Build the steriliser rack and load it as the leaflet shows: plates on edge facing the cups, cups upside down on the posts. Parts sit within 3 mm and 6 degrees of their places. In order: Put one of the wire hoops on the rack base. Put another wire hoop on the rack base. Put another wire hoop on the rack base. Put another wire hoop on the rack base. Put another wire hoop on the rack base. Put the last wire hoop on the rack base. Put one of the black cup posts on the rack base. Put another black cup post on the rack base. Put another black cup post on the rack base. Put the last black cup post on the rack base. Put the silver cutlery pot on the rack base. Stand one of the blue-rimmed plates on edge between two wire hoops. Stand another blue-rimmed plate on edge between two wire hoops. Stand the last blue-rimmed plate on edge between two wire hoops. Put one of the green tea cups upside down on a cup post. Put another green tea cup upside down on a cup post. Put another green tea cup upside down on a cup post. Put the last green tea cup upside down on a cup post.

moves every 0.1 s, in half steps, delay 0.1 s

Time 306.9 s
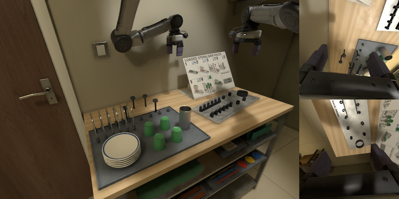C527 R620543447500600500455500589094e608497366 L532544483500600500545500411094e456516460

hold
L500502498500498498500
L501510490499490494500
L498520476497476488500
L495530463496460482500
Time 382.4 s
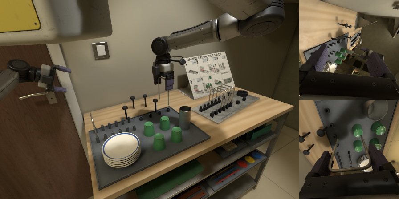C527 R511567410500600500551500414085e574497363 L392556417575545548544411514094e364550314

R612504530
R610518530
R608528530500498500500
R608534530500496500500e505492490
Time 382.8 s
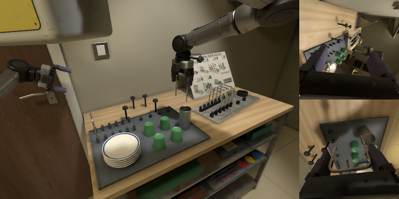C527 R534568416500600500552500415085e579491354 L392556417575545548544411514094e364550314

R608534530e502494498
R608534530502498498500
R608534530502498498500
R606536530500496498500
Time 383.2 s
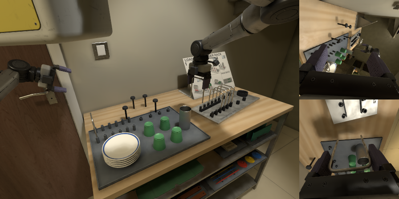C527 R557575422499600500554500416085e580491353 L392556417575545548544411514094e364550314

R598538529
R568544520500498500500
R535546511
R512534503
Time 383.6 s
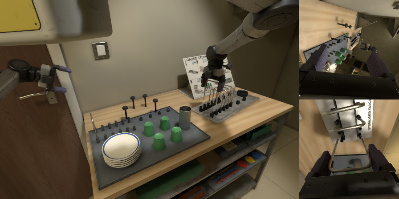C527 R576582428500600500556500417085e577495357 L392556417575545548544411514094e364550314

hold
hold
hold
hold
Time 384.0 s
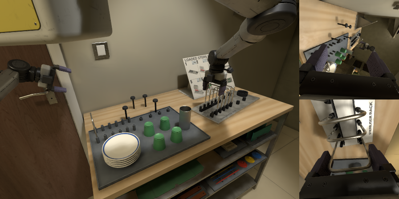C527 R578587428500600500556500417085e576497359 L392556417575545548544411514094e364550314

R498504500
R498508500498498500500
R498512500
R498512502
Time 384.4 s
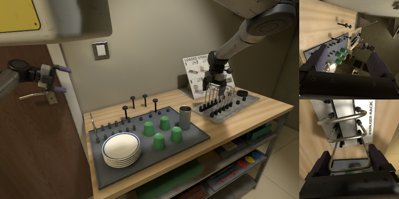C527 R577588428500600499556500417085e575498359 L392556417575545548544411514094e364550314

R500512500
R502510500
R502510500
R500512500
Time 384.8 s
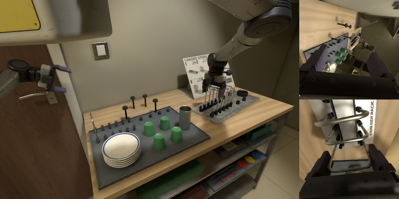C527 R577590428500600499556500417085e575499360 L392556417575545548544411514094e364550314

R500512500
R500512500
R500510500
R498512500
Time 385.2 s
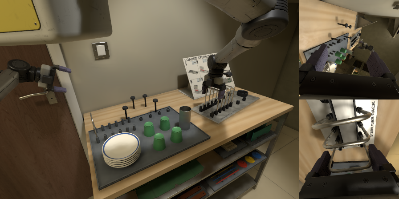C527 R577593428500600499556500417085e574500361 L392556417575545548544411514094e364550314

R500512500
R500512500
R500510500
R500510500
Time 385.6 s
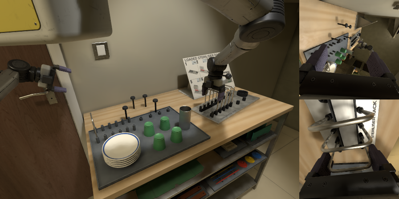C527 R577595428500600499556499417085e573502362 L392556417575545548544411514094e364550314

R500510500
R500510500
R500508500
hold
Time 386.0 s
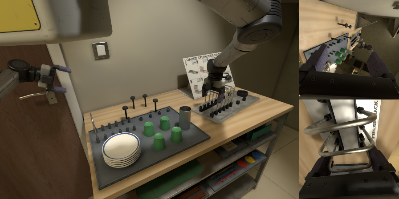C527 R577597428500600499556500417085e572503362 L392556417575545548544411514094e364550314

hold
R498502500500500500510
hold
hold
hold
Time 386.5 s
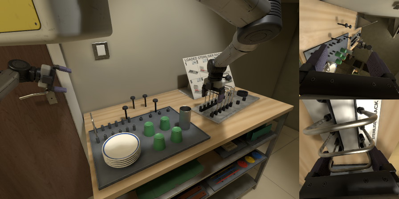C527 R577597428500600499556500417090e572503362 L392556417575545548544411514094e364550314

hold
R502498500
hold
hold
hold
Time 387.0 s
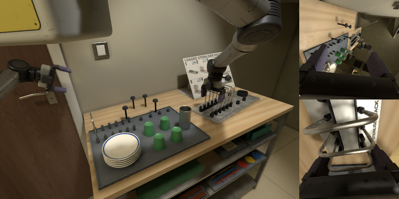C527 R577598428500600499557500418094e572504362 L392556417575545548544411514094e364550314

R500476500e510480497
R500450500
R500418500
R490406497
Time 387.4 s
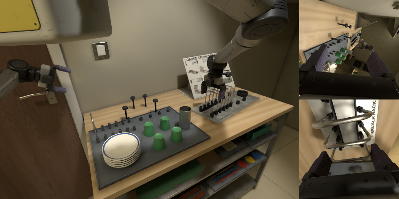C527 R577591428500600499556500417094e574500361 L392556417575545548544411514094e364550314

R457422488
R422456479500502500500
R396486470
R388500468500502500500e502498496
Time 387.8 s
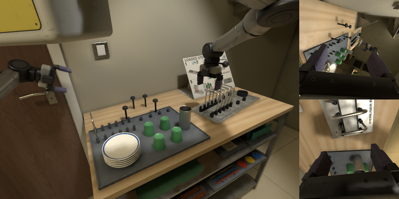C527 R566577425500600500556500417094e579492355 L392556417575545548544411514094e364550314

R388504468500504500500
R388504468
R388506468498502502500
R388506468498502502500
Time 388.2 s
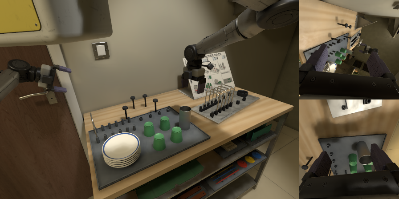C527 R544578418501600500554500416094e579493355 L392556417575545548544411514094e364550315

R390506470500504502500
R390506468500504500500
R388506468
R388504468500502500500
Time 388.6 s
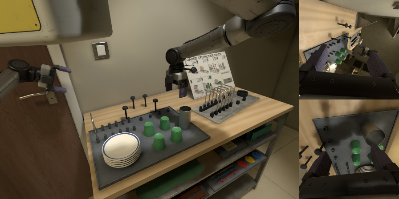C527 R521579412500600499552499415094e575499359 L392556417575545548544411514094e364550315

R390504470e464536543
R390506468500504500500e458540546
R388506470
R388506468
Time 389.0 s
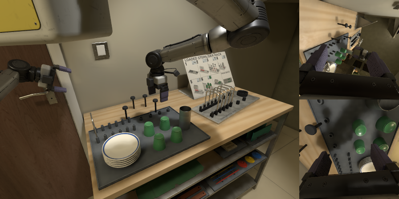C527 R499580405501600500550500414094e568506368 L392556417575545548544411514094e364550314

R388504468500502502500
R390504468500504502500
R390504470500504500500
R388504470
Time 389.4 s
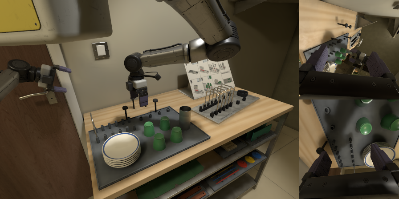C527 R476581399500600500549500413094e555517377 L392556417575545548544411514094e364550314

R388504468500502500500
R388506468500504500500
R390506468
R388504468
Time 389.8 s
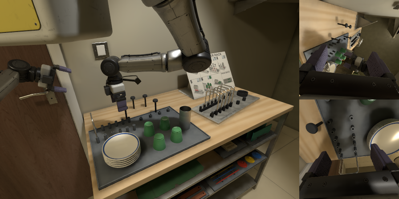C527 R453582392500600500547500412094e537528384 L392556417575545548544411514094e364550314

R390504468500502502500
R394504470500504502500
R412504474
R434502480
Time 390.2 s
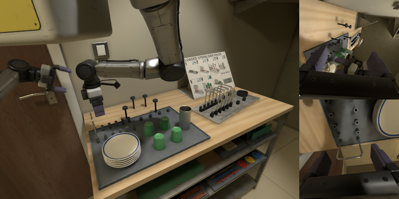C527 R431583386500600500545500411094e516537387 L392556417575545548544411514094e364550314

R467500491
R490500497
hold
hold
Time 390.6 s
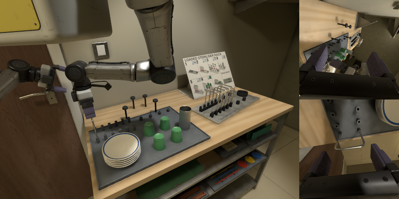C527 R425583384500600500545500411094e507539387 L392556417575545548544411514094e364550314

R500520500
R500540500502502500500
R502552498
R502554498
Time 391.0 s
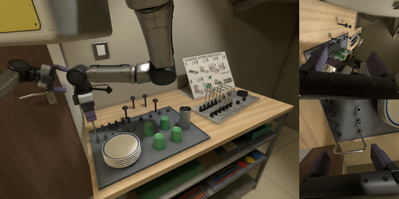C527 R425588384500600501544501410094e507540386 L392556417575545548544411514094e364550314

R502552500
R500546502
R500528500
hold
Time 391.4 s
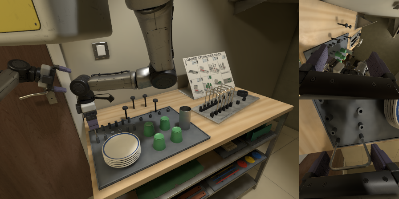C527 R425598384500600501544501410094e507542383 L392556417575545548544411514094e364550314

R500500500
R500498500500500500460
R500500500500500500460
R500500500500500500460
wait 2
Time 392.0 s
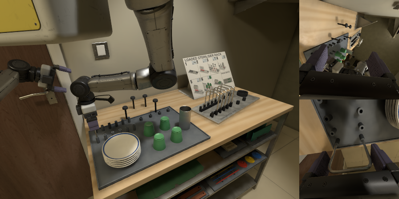C527 R425599384500600501544501410093e507543382 L392556417575545548544411514094e364550314

R500500500500500500460
R500500500500500500490
R500500500500500500490
R500500500500500500490
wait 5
R500480500
R500458500
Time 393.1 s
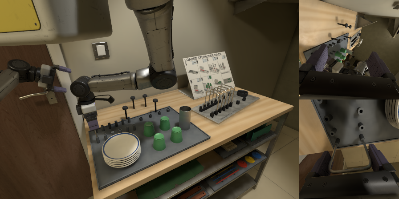C527 R425599384500600501544501410085e507543382 L392556417575545548544411514094e364550314

R500438500e502482524
R506428503e506478527
R533432507500498500500
R569446512
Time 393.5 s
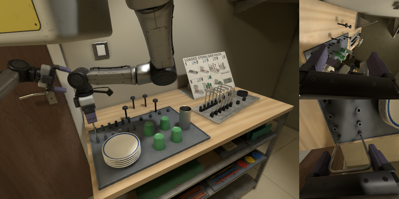C527 R425588384500600501544501410085e507540386 L392556417575545548544411514094e364550314

R599470515498496498500
R611486518498496498500
R613496518500496500500
R613496518500496500500
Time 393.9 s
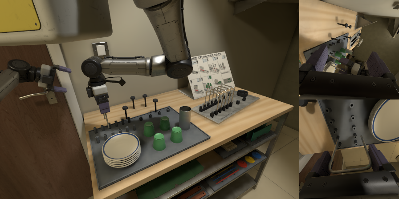C527 R443580387500600500546500411085e525533387 L392556417575545548544411514094e364550314

R615496520500494500500
R611496520
R593496516500496500500
R567498510
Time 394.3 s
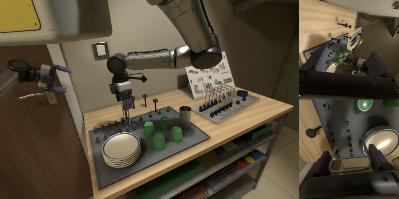C527 R466579391499600501549501413085e547524380 L392556417575545548544411514094e364550314

R534498505
R512500503
hold
hold
